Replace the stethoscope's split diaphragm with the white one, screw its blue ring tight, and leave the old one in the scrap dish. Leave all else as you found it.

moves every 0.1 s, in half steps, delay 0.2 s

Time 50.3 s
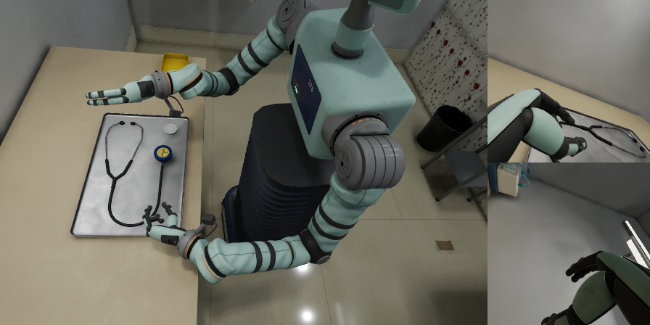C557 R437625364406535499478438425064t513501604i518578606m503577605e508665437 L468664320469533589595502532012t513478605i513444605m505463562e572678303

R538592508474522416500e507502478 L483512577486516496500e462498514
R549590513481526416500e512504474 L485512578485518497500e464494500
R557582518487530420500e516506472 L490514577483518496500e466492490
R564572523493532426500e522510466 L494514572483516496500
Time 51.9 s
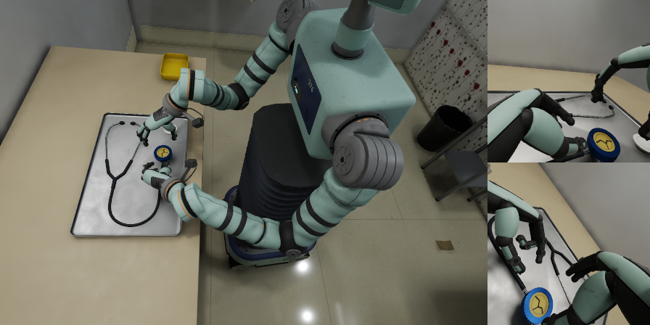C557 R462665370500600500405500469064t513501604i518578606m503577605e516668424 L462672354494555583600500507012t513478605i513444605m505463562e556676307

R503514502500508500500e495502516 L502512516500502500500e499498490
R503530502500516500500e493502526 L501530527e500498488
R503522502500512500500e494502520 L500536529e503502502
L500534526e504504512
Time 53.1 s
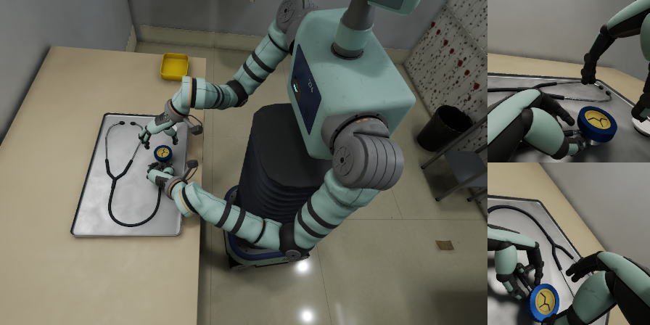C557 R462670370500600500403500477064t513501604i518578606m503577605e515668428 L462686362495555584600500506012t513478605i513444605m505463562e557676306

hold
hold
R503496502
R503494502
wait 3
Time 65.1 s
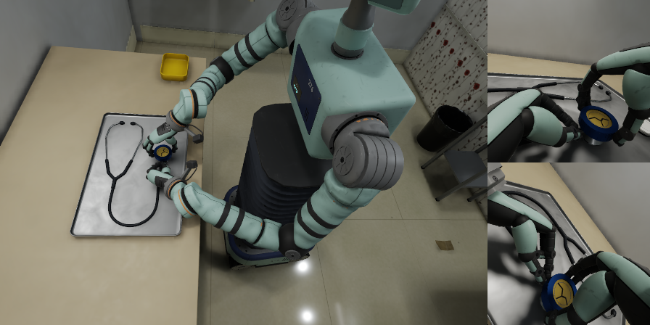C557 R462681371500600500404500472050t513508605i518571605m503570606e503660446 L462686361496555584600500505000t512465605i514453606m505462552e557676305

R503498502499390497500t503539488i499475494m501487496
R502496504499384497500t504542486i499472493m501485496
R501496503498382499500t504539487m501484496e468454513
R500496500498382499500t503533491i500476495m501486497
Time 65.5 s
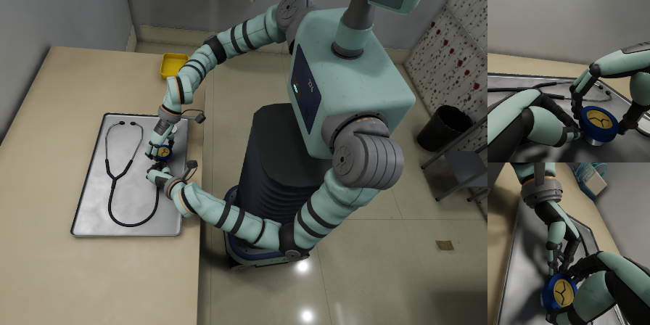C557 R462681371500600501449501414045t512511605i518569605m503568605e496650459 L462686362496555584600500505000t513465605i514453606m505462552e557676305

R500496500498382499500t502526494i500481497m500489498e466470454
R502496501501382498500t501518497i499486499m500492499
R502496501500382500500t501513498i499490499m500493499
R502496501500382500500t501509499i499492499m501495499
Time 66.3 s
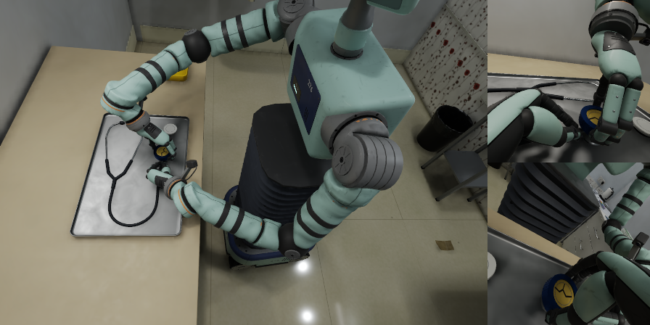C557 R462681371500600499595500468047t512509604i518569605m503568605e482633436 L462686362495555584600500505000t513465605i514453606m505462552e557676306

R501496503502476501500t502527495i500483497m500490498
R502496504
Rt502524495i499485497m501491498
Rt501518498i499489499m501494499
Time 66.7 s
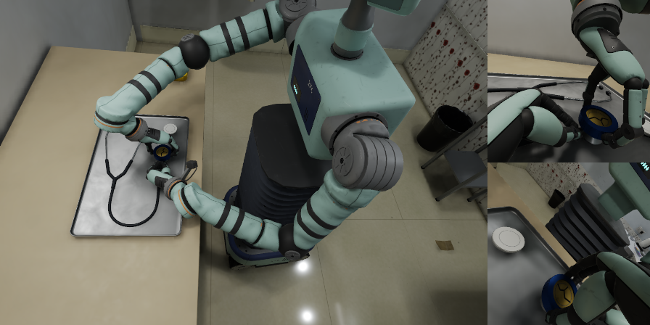C557 R462681371500600500600500509046t512509604i518568605m503567605e482628423 L462686361495555584600500505000t513465605i514453606m505462552e557676306

Rt500506500i500496500m500498500
R503496502500502500500t500499500i500501500m500501500
R502496504500506500500t500499500i500501500m500501500
R501496503500512500500t500499500i500502500m500502500
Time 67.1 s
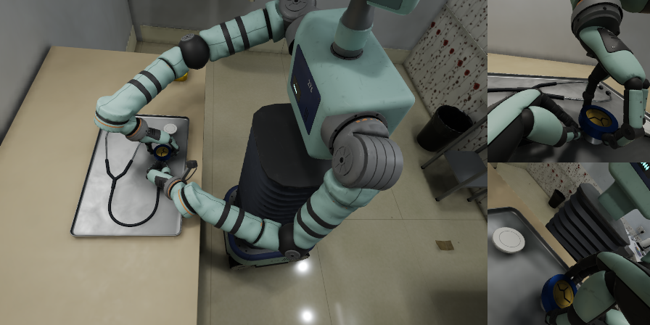C557 R462681371500600500600500509047t512508605i518568605m503568606e482628422 L462686362495555584600500506000t513465605i514453606m505462552e557676305

R503496502500536500500t500498500i500502500m500502500
R503498502500564500500t501496500i500505500m500505500
R503498502500590500500t501497500i500504500m500505500
R503498502500608500500t501499500m500503500
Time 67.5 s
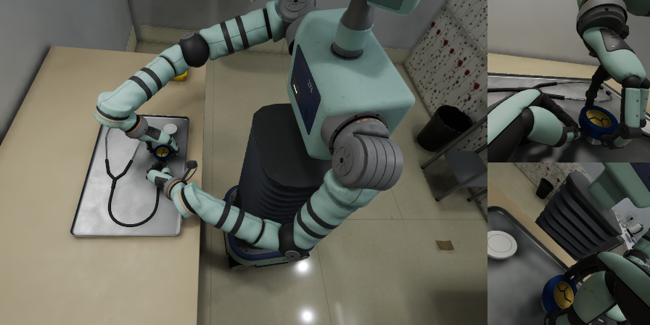C557 R462681371500600500600500495051t512506605i518571605m503570606e481629426 L462686361495555584600500506000t513465605i514453606m505462552e557676305

R503498502499616502500e526548600
R502498501499620502500m501500500
R502496501497620501500
R503496499497618501500e535528568
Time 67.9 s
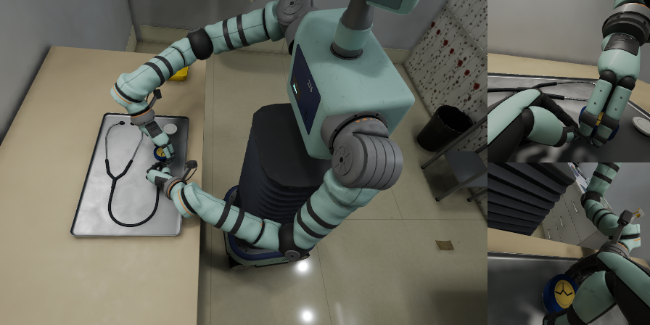C557 R462681371499600502560502420058t513504605i518574605m503574606e484637445 L462686361496555584600500505000t513465605i514453606m505462552e557676305

R504498498497616501500
R502498497497618501500e529532521
R501498498499618502500
R501498498500618500500
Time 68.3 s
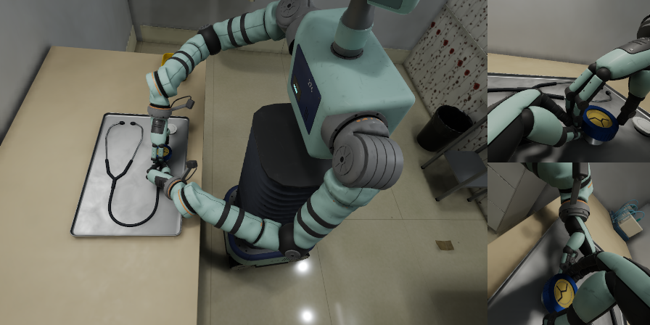C557 R462681371500600501486501401057t513504605i518574605m504574606e491643461 L462686362496555584600500505000t513465605i514453606m505462552e557676305

R501498498500618500500e529558433
R500496500501612503500
R500496500502570504500
R503498499503524502500
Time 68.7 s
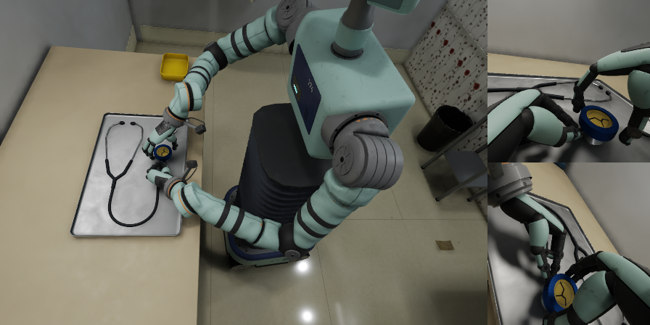C557 R462681371501600499409501458057t513504605i518574605m504574606e497653454 L462686362496555584600500505000t513465605i514453606m505462552e557676305

R502498501502504501500
hold
Rt500503500i500497500m500497500
R502498501500498500500t500505500i500495500m500495500
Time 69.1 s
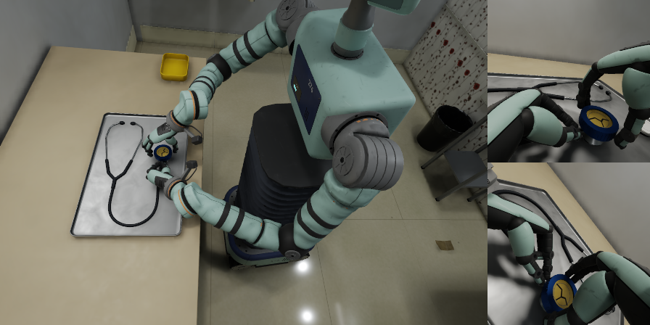C557 R462681370500600500403500478057t513504605i518574605m504574606e500658446 L462686361496555584600500505000t513465605i514453606m505462552e557676305

R502498501500496500500i500495500m500495500
R502498501500494500500t500504500i500495500m500495500
R502496501500488500500t500507500i500496500m500498499
R502496501500464500500t501524496i499485498m500493498
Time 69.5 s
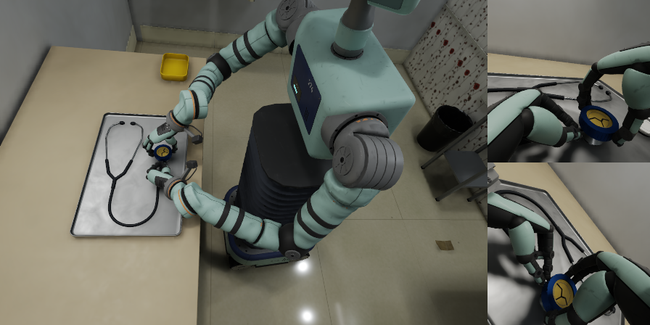C557 R462681371500600500403500475050t513508605i518570605m504570606e500658447 L462686361496555584600500505000t513465605i514453606m505462552e557676305

R502498501500438500500t503539489i499475495m500487497
R503498502501410498500t503542485i499472493m500485496
R503498502501390498500t503539487i499471493m500483496
R501498503500382500500t502534490i500475495m501485497
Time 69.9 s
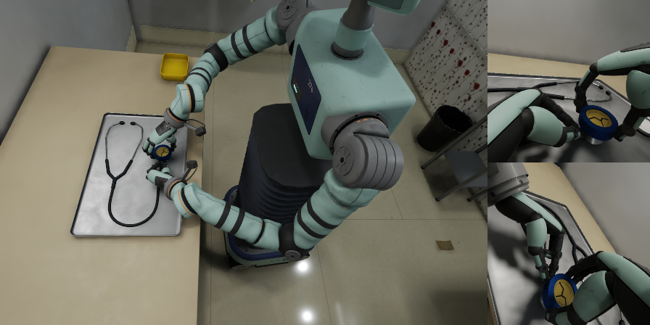C557 R462681370500600500413500451046t514511605i518569605m503569605e497654453 L462686361495555584600500505000t513465605i514453606m505462552e557676305

R501496503498382499500t500527493i500480496m501488498
R501496503498382499500t499520496i500485498m501491499e472466481
R501498503498382499500t499514498i499489499m501493499
R502498501499382497500t499511498i500492499m501494499
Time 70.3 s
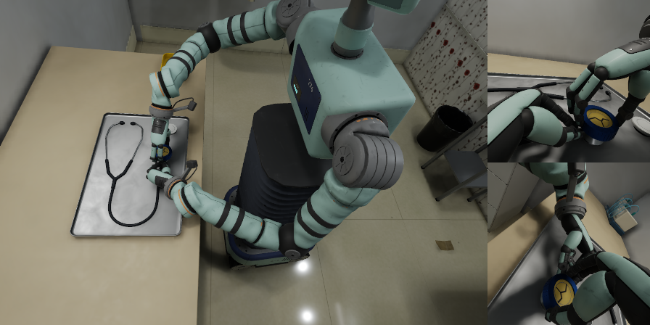C557 R462681371500600501490501401045t513511605i518569605m503569605e490642462 L462686362496555584600500505000t513465605i514453606m505462552e557676305

R500496500501382498500t499508499i500493499m501495499
R500496500500382500500t499507500i500494500m500496500
R502496501500382500500t500512499i500491499m500494499
R502496501502382501500t501520497i500487498m500492498
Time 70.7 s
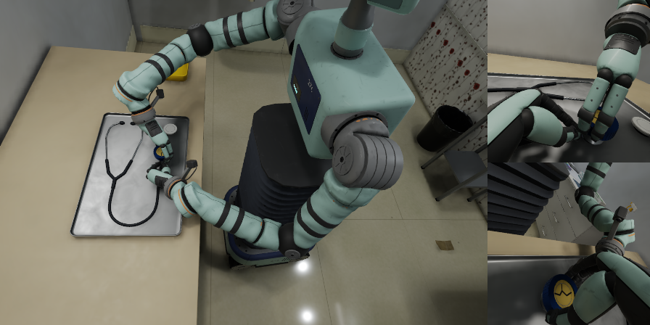C557 R462681371500600500563500422047t512510604i518569605m504569605e484636448 L462686362495555584600500505000t513465605i514453606m505462552e557676306

R502496501502390501500t503529494i499482497m501489498
R502496501502432501500
R502496501502476501500
Rt502526495i500484498m500491498
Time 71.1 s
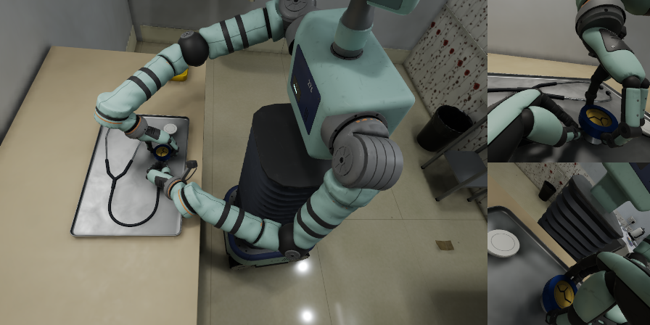C557 R462681371501600500600499504046t512510604i518567605m503568605e481628425 L462686361495555584600500506000t513465605i514453606m505462552e557676306

Rt501523496i500486498
Rt501520496i500488498m500492498
Rt501518498i499490499m501493499
Rt500509499i500495499m500497499
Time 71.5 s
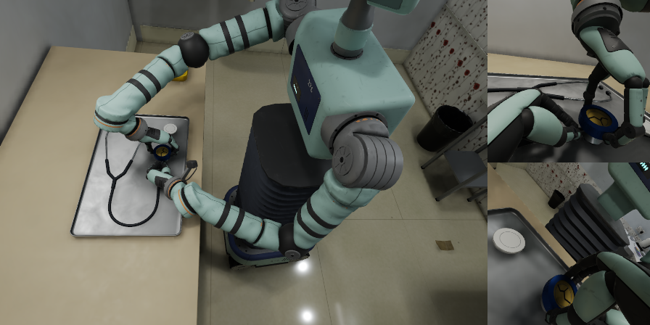C557 R462681371500600500600499509046t513510605i518568605m503568605e481627422 L462686362495555584600500506000t513465605i514453606m505462552e557676305

Rt500501500i500499500m500499500
R503496502499504502500t500499500i500501500m500501500
R503496502499506502500t500499500i500501500m500501500
R502496501500522500500t500499500i500502500m500502500
R502498501500550500500t500498500i500503500m500503500
R503498502500578500500t500496500i500505500m500505500
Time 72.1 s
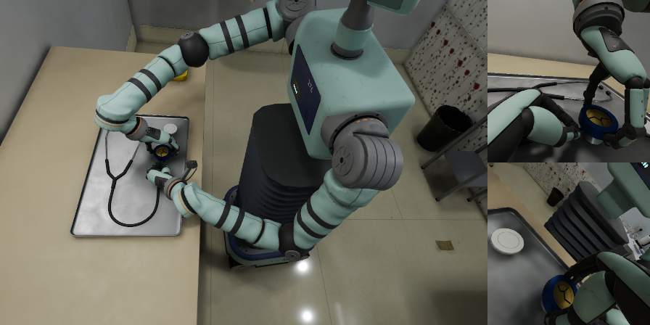C557 R462681371500600500600500506050t512507604i518569605m503570606e481627424 L462686361495555584600500506000t513465605i514453606m505462552e557676305

R503498502500600500500t500497500
R503498502497614501500i500502500m500502500
R503496502497618501500
R502496501498620499500t501500500e531534592
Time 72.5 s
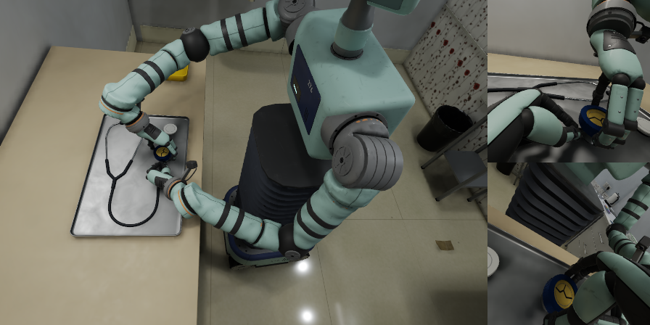C557 R462681371500600501593501463056t512505605i518573605m503574606e481632437 L462686361495555584600500505000t513465605i514453606m505462552e557676305

R503498499498618499500
R503498499499618502500t500501500e528522559
R503498499499618502500
R502496497497618501500
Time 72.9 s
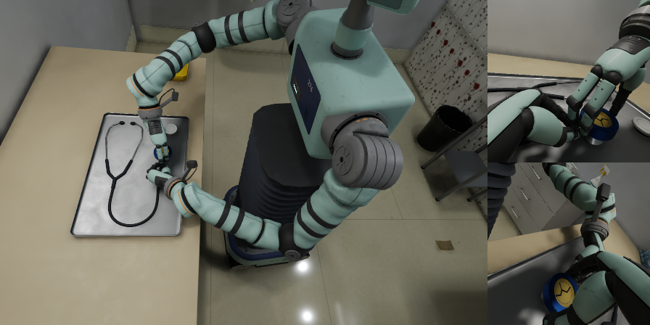C557 R462681371500600501519501402058t513504605i518575605m503574605e487638458 L462686362496555584600500505000t513465605i514453606m505462552e557676305

R502496497497618501500e524546478
R501498498499618502500
R498498499502618501500
R500496500501592503500
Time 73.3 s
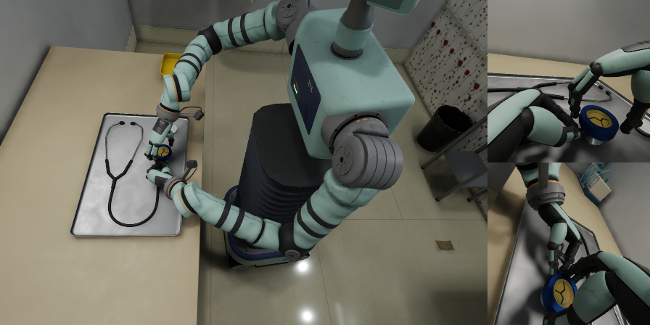C557 R462681371501600500436501423057t513505604i518574605m503574606e492645461 L462686362496555584600500505000t513465605i514453606m505462552e557676305

R501496498502546504500
R502498501
hold
hold
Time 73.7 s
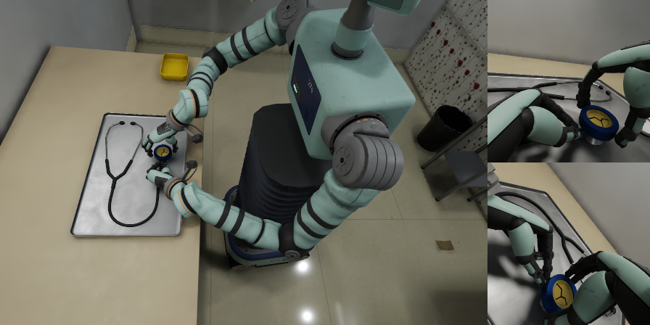C557 R462680370500600499403500477057t513505604i518574605m503574606e497654448 L462686361496555584600500505000t513465605i514453606m505462552e557676305

hold
R503498499500498500500t500503500i500497500m500497500
R503498499500496500500t500505500i500495500m500495500
R502496501500494500500
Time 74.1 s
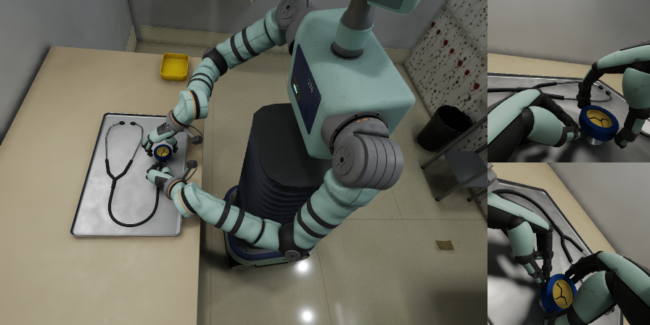C557 R462681371500600500403500477057t513505604i518574605m503574606e497654448 L462686361496555584600500505000t513465605i514453606m505462552e557676305

R502496501500488500500t500505500i500495500m500495500
R502496501500464500500t500507500m500498500
R502498501500438500500t501524496i499485498m501493498
R503498502501410498500t503538489i499474495m501487497
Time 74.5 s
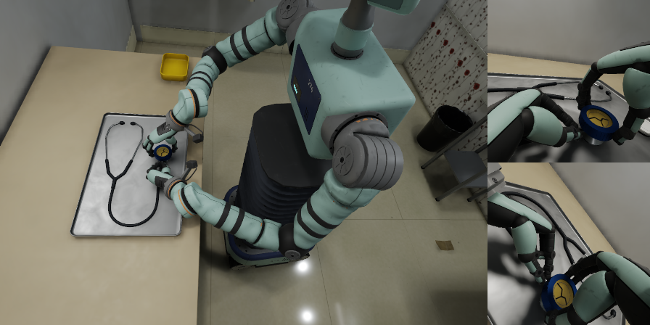C557 R462680370500600500404500472049t513508605i518570605m503570606e496654449 L462686361496555584600500505000t513465605i514453606m505462552e557676305

R503498502501390498500t504542485i499471493m501485496
R502496501498382499500t503539487m501484496
R502496501498382499500t503534490i499475495m500486497
R499498502498384499500t502528493i499480496m500489498e475470479
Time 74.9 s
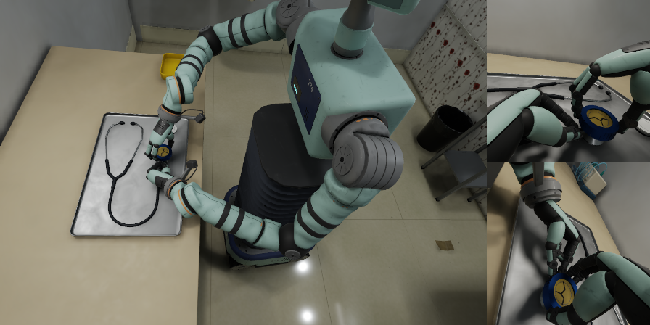C557 R462681371500600501449501414045t513512604i518569605m503569605e491644461 L462686362495555584600500505000t513465605i514453606m505462552e557676305

R500498500499382497500t501520496i500485498m500492499
R502496501499380497500t500514498i500489499m501494499 Li510543468
R502496501500380500500t500510498i500491499m501495499
R502496501500382500500t500508499i500493499m501496499
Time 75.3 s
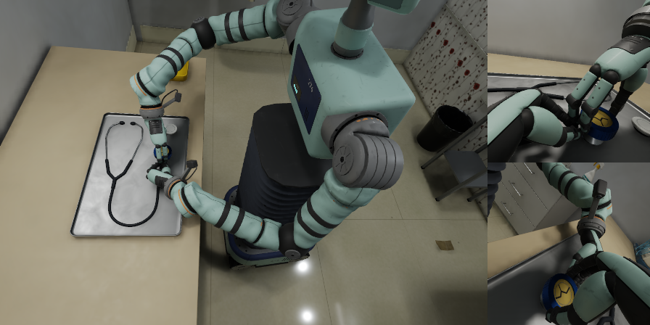C557 R462681371500600501534501406046t513511605i518569605m503569605e486636458 L462686362495555584600500505000t513465605i514453606m505462552e557676305

R503496499500382500500t500507500
R503496499500382500500t501512499i500491499m501495499
R502496501502390501500t502521497i500487499m500493499
R502496501502432501500t503531493i499481497m500490498
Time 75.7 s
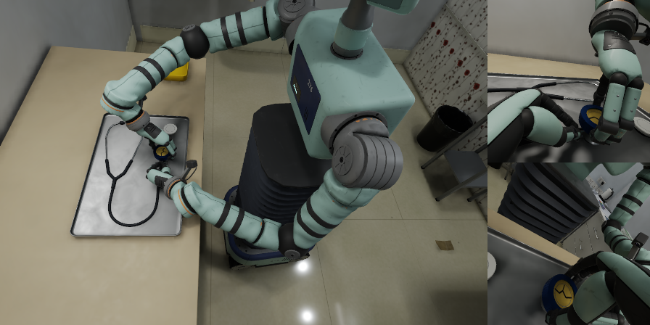C557 R462681371500600499595499468047t512509604i518569605m503568605e481630437 L462686362495555584600500505000t513465605i514453606m505462552e557676306

R502496501502476501500i499481497
R502496504t502529493
Rt501526494i499483497m501491498
Rt501523496i499485498m501492499
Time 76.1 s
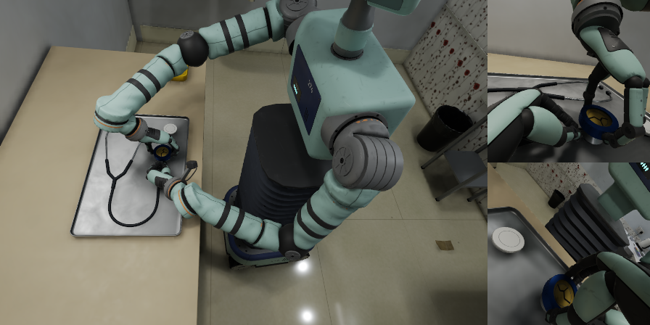C557 R462681371501600500600500509045t513510604i518568605m502568605e481626423 L462686361495555584600500505000t513465605i514453606m505462552e557676305

Rt501519497i499487498m501493499
Rt500510499i500494499m501497499
Rt500501500i500499500m500499500
R503496502500504500500t500499500i500501500m500501500
R503496502500506500500t500499500i500501500m500501500
R502496501500522500500t501499500i500502500m500502500
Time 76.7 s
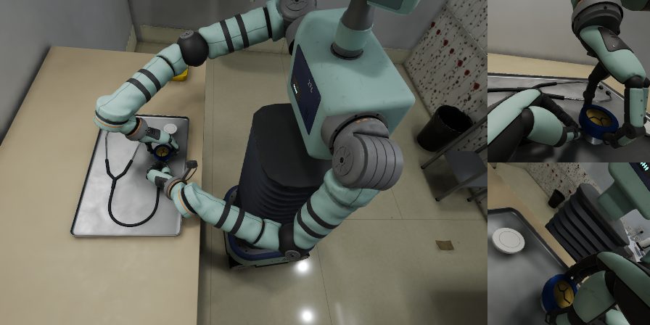C557 R462680371500600500600500509047t512509604i518569605m503568605e481626423 L462686361495555584600500505000t513465605i514453606m505462552e557676305

R502498501500550500500t501498500i500503500m500503500
R503498502500578500500t501495500i500505500m500506500
R503498502499600502500t500497500i500503500m501504500
R502498504499614502500m501502500
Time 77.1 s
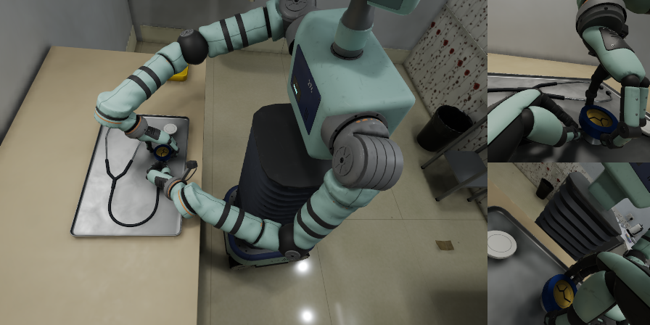C557 R462680371500600500600500495051t512507604i518571605m502570605e481627428 L462686361495555584600500505000t513465605i514453606m505462552e557676305

R503496502498618499500
R503496499498618499500
R503498499499618502500e527520580
R503498499499618502500t500501500
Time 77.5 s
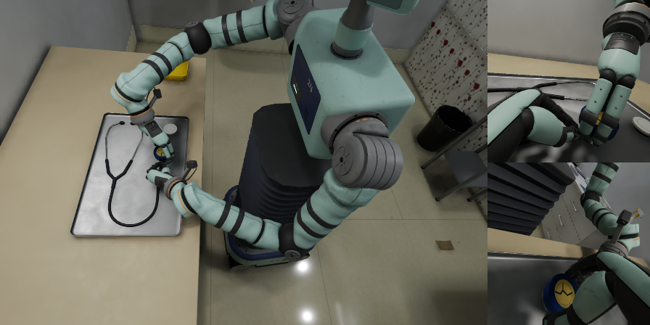C557 R462680371500600501560501420058t513504605i518575605m503575605e483634449 L462686361496555584600500505000t513465605i514453606m505462552e557676305

R503496499497618501500e524520537
R504496498497618501500i499500500
R502498497499618502500
R499498497499618502500
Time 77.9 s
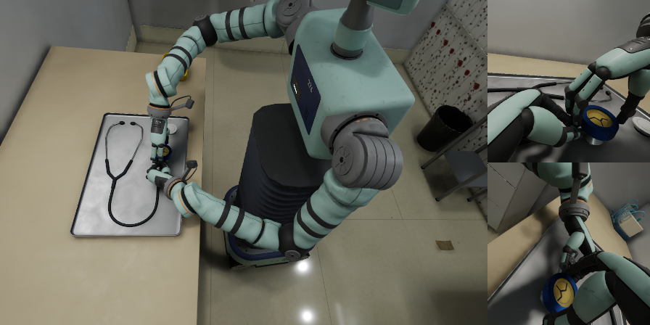C557 R462681371500600501475501403057t513504604i518574605m503574605e488637463 L462686362496555584600500505000t513465605i514453606m505462552e557676305

R499496497499620502500
R501496498501594503500
R503496499502544504500
R502498501502510501500
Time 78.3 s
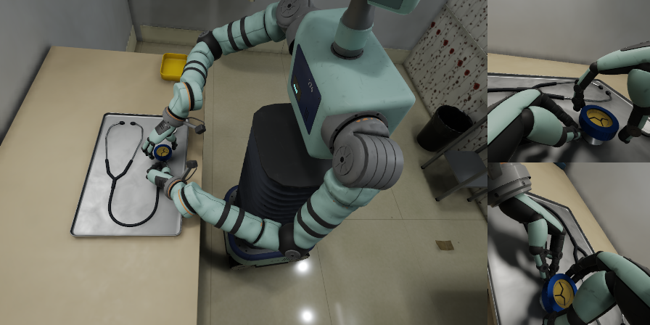C557 R462681371501600500414501448057t513505604i517574605m503574605e492647454 L462686362496555584600500505000t513465605i514453606m505462552e557676305

hold
hold
R503498502t500505500i500494500m500495500
R503498502502498501500
